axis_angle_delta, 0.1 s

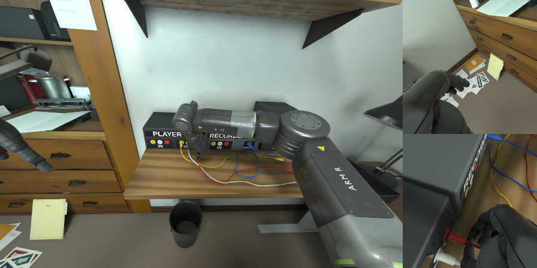R 626 -184 32, 50 20 -84, -28 -88 -38, 0, tips 17 36 107, 19 54 109, 6 44 74, -10 40 66, -21 39 60. L 468 226 204, 15 -9 -98, -50 -86 0, 96, tips 15 12 123, 21 -106 124, 4 -106 125, -13 -107 122, -28 -104 102. Base. Head -20 22. Camera 167 -31 406, 80 -31 -51, -33 -94 6

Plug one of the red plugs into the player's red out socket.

right position: 0.1 0.0 0.0; thumb: 0.3 1.4 -0.9; index: 0.3 -1.4 -1.0; middle: 0.0 0.0 -0.2; ring: 0.0 0.0 -0.3; little: 0.0 0.0 -0.2
left position: 0.0 0.0 0.0; rotation: -0.04 1.00 0.05 0.1; middle: 0.0 0.0 0.0
base: 0.0 0.0 0.0
